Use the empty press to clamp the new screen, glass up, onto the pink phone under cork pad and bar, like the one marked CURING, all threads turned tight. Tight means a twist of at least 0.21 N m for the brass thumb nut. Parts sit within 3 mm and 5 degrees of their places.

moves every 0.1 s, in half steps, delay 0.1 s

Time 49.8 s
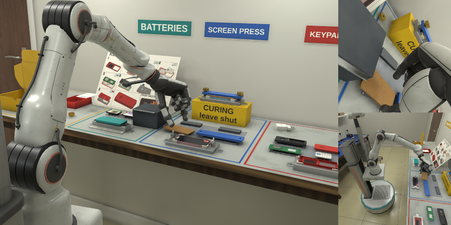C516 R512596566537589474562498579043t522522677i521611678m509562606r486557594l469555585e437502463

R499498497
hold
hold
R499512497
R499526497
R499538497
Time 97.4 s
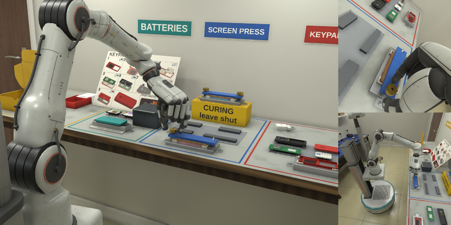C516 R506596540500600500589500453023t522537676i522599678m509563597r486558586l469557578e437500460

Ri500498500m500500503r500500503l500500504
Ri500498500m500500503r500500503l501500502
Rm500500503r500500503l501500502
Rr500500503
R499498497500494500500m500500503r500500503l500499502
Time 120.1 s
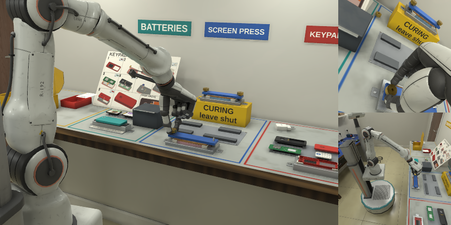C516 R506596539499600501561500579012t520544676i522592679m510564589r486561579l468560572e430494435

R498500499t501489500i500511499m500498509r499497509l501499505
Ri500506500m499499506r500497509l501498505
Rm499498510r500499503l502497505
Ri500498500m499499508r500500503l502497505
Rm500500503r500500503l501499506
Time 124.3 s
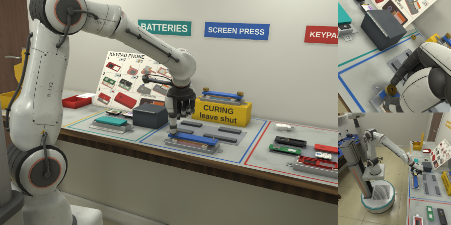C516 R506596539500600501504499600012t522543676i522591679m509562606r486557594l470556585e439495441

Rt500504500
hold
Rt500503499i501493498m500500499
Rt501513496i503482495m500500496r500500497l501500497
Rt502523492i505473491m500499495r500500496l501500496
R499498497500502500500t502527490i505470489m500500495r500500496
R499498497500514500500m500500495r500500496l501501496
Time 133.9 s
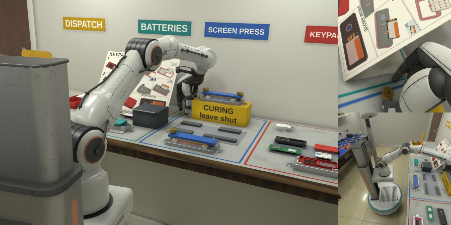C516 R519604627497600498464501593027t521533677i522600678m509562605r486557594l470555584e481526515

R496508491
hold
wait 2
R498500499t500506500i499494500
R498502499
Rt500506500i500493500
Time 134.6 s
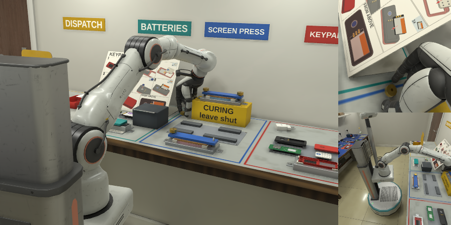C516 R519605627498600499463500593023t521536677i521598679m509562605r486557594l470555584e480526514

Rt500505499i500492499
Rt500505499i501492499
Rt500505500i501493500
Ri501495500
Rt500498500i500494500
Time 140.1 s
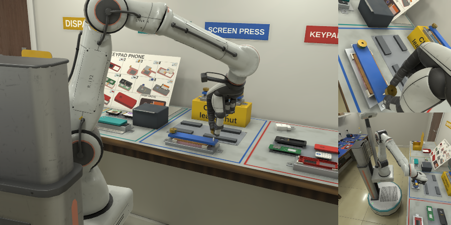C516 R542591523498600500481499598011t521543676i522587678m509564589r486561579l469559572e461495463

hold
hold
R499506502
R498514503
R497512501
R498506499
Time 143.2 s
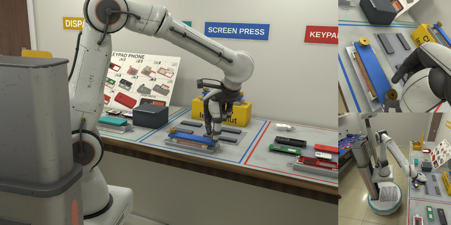C516 R538595526499600500481500598027t521532677i521598678m509562603r486557592l469556583e459495463

R481498554t501505500l501500502
R512498552t499507500m500499502
R544498532t496507500
R556500502t492505499
R546500468t492500500
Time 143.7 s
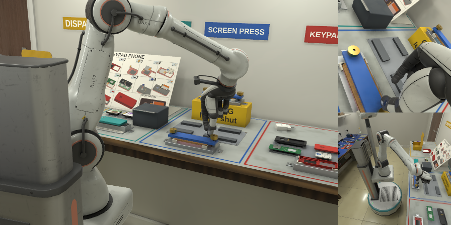C516 R542595536499600499482500598016t523542676i521598678m509561605r486558594l470556585e465497467

R520500449t495496500
R484500446t499492501
R457500466t502492501
R441500496t507494501
R451500529t509500501
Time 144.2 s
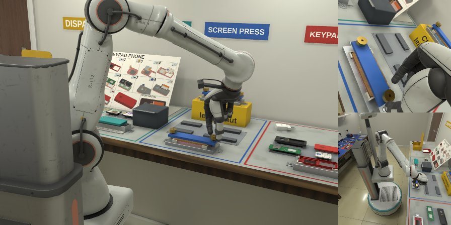C516 R538595527500600500481500598030t516528677i521598678m509561605r486558594l470556585e459495463

R479498553t507506500
R514498553t503509499
R544500535t499509499
R556500502t494506499
R546500468t493501500
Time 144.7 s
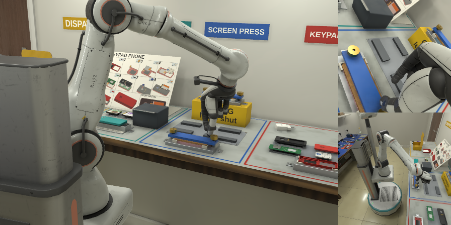C516 R542595536499600499482500598016t526542676i521598678m509561605r486558594l470556585e465497467

R520500449t494496500
R486500444t497491501
R458500462t500490502
R439500495t506492502
R449500529t508499501
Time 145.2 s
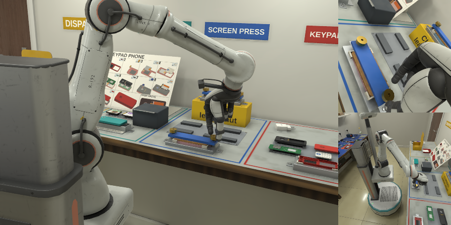C516 R538595527500600500481500598029t516529677i521598678m509561605r486558594l470556585e459495463

R479500553t508505500
R514500553t504508499
R543500536t499509499
R554498503t493507499
R549498467t491502499
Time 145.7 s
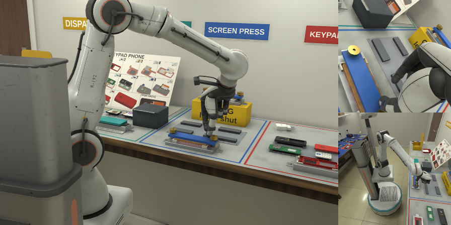C516 R542595536499600499482500598017t527541676i521598678m509561605r486558594l470556585e465497467

R521500447t493497500
R486500444t495491501
R457500464t500489502
R441502496t506491502
R451502529t509498501
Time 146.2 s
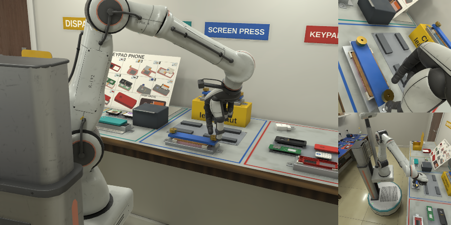C516 R539595527500600500481500598030t515528677i521598678m509561605r486558594l470556585e459495463

R476500553t508505500
R512500552t504509500
R543500536t499510499
R556500502t493508499
R549500467t491502499
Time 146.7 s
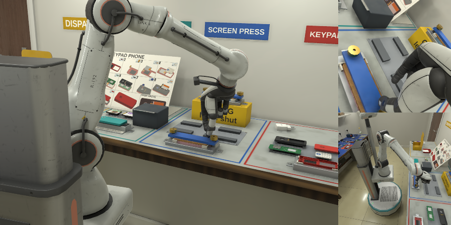C516 R542596536499600499482500598017t527541676i521598678m509561605r486558594l470556585e465497467

R521500447t492497500
R486500444t495491502
R471500456t499489502
R477498472t506491502
R491498488t507496501
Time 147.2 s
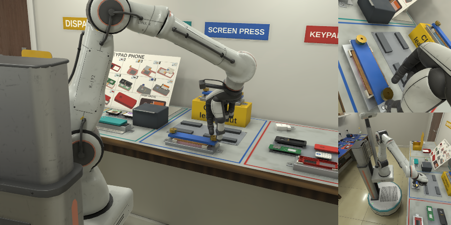C516 R542596525500600501481499598023t518535677i521598678m509561605r486558594l470556585e461495463

Rt504500500
Rt502502500
hold
hold
R473500514
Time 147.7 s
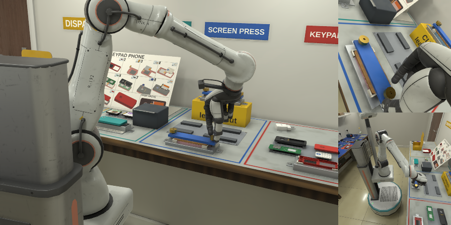C516 R542595524500600500481500598023t522535677i521598678m509561605r486558594l470556585e461495463

R450502530
R462502549t500501500
R495500561t499504499
R532500546
R557498522t497502499
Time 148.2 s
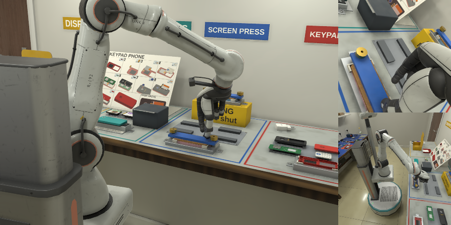C516 R538596536499600499481501598021t523537676i521598678m509561605r486558594l470556585e461496466

R557500481
R538500451
R499498441t500498501
R470498446t501497501
R472500461t503498501
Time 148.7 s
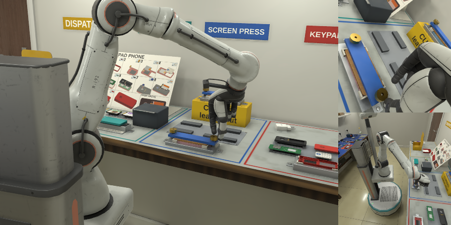C516 R543596526500600501481499598023t519535677i521598678m509561605r486558594l470556585e463496464

R489502476
R500502488
R501500494
hold
hold
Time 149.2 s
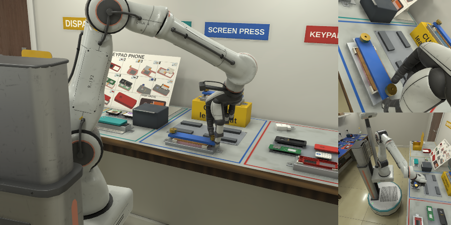C516 R542596522500600500481500598023t522535677i521598678m509561605r486558594l470556585e462496463

hold
Rt500506500i500495500
hold
Rt500506500i500494500
Rt500505500i500494500
Rt499504500i500494500
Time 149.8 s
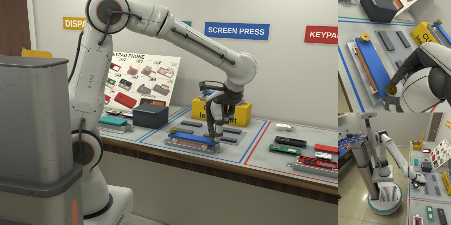C516 R542596522500600500481500598013t522542677i522592679m509561605r486558594l470556585e462496463

Rt500505500i500499500
Rt500505500i500500499
Rt500502500
Rt501509497i502485497m500500498r500500498l500500498
Rt502520493i504474493m500499495r500500496l500500496
Rt502528489i505466488r500500496l501500496
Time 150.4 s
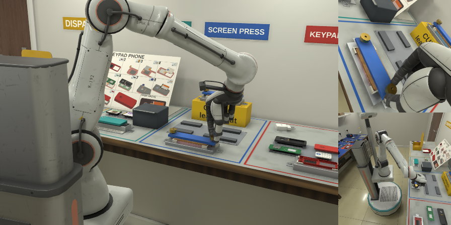C516 R542596523500600500481500598007t522547676i522590679m509561603r486557592l470556583e462496463

Ri505468488m500500495r500500496l501501496
R499498497500512500500t503528489m500500495r500500496l501501496
R499498497500534500500r500500496
R499498497500550500500t503528490m500500496r500501496l500501497
R498498499498556499500m500500496r500501496l500501497
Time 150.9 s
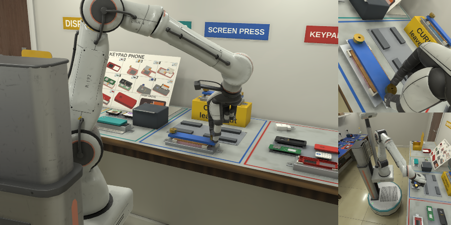C516 R542596523498600501503499600006t522548676i522589678m510561596r486558585l470557577e456494461

R498498499499556497500
R499496497499556497500m500500496r499501496l500501497
R499496497499544497500
Rm500501497r499501497l500501498
Rm499502498r500502498l500501499
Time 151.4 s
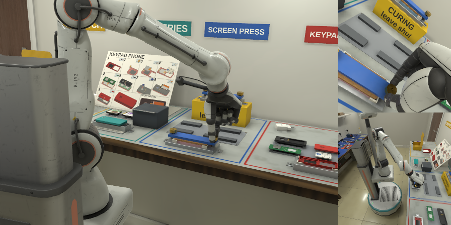C516 R542596522499600501542500591007t522547676i522589678m510562591r486559580l469559573e444493458

hold
hold
R499496497498522499500
R499498497498542499500
R498498499498546499500
R498496499500544500500
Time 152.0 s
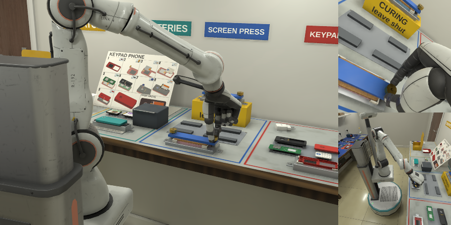C516 R542597522499600500559500581007t522547676i522589678m509563589r486560579l469559572e439493456

R498496499500540500500
R498496499499538497500
R498496499499534497500
R500496500498520499500
hold
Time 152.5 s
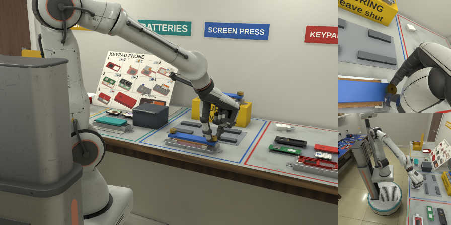C516 R542597522499600501583500556007t521547676i522589678m509563589r486560579l469559572e434493453

hold
hold
R499496497500516500500
R498496499500530500500
R498496499500534500500
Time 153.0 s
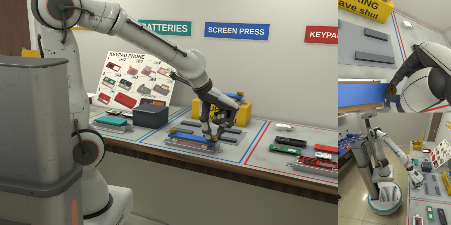C516 R542597522499600501588500548007t521547676i522589678m509563589r486560579l469559572e434494452

R498496499498538499500
R498498499497542501500
R498498499499544502500
R498496499500550500500
R498496499498544499500
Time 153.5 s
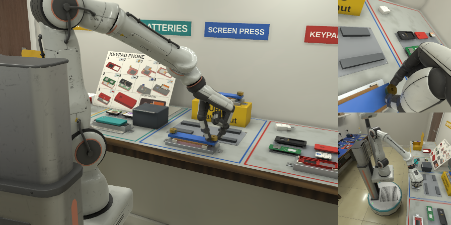C516 R542597523499600501599501512007t519547676i522589678m509563589r486560579l469559572e437493452

R500496500497522501500
Rt507529490r499501500
R499496497
hold
R499496497500508500500t509529490
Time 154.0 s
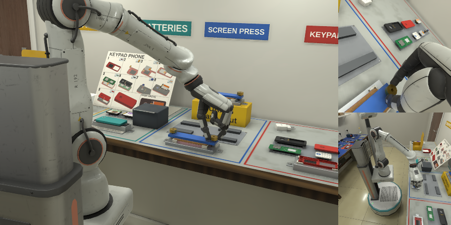C516 R542597523499600500600501497007t518547676i522588678m509563589r485561580l469559573e438493454

R498496499500524500500
R498496499500536500500
R498496499500540500500
R498496499499540502500
R498498499497540501500
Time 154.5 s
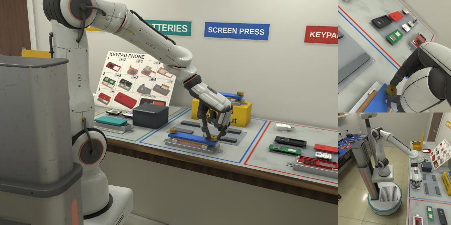C516 R542596523500600501596500471008t518547676i522588678m509563589r485561580l469559573e443493459

R498496499497532501500t510530489i505471489
R500496504499516502500
hold
hold
R500496504500512500500
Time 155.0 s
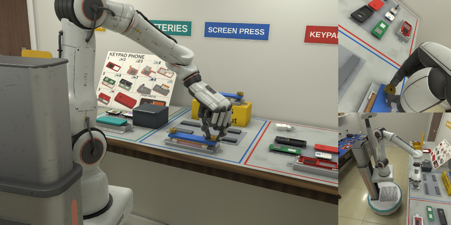C516 R541596522500600500588500453007t518547676i522588678m509563589r485561580l469559573e446493462

R500496504500526500500t511530489
R501498506500532500500
R501498506502530501500
R501496506502518501500
Rt515529490
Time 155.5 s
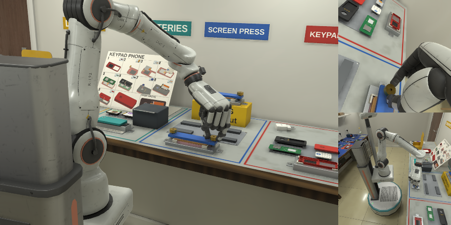C516 R541596522500600500575500434006t515548676i522588678m509563589r485561580l469559573e451494468

R501498506500502500500
hold
Rt517529490i505472490
R500500500500500500500
hold
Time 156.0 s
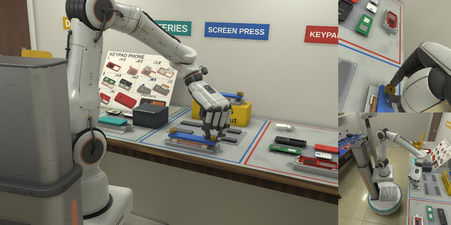C516 R541597522500600500574500433006t516548676i522587678m509563589r485561580l469559573e451494468

hold
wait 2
Rt508519494i502482494
R508496510502498501500t502505499i500496499
Rt500499500i500501500
R506496509t501499500i500501500
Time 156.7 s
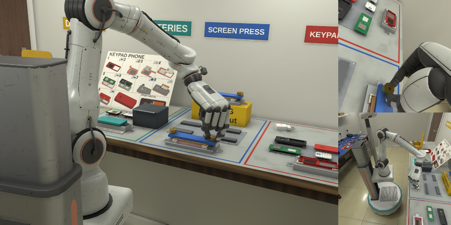C516 R541596522500600500574500432007t518547676i522588678m509563589r485561580l469559573e451494468

Rt502498500i500501500
Ri500500499
R500500500t502493500i500504499m500500503r501499502l500499502
Rt502486500i500511499m500499507r501499505l499500504
Rt502488500i500512500m500499505r501498505l500498505
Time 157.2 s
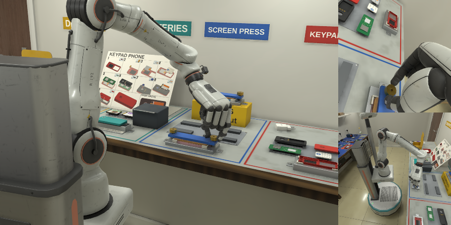C516 R542596523500600500574500433015t520541676i522593678m509563591r486560581l468559574e451494468

Rt501494500i500505500m500499509r500498509l501497508
Rm500500509l502497506
Rt500501500m500500508r499499507l501499505
Rm500500503r499500503
Rm500500502r500500502l501500502
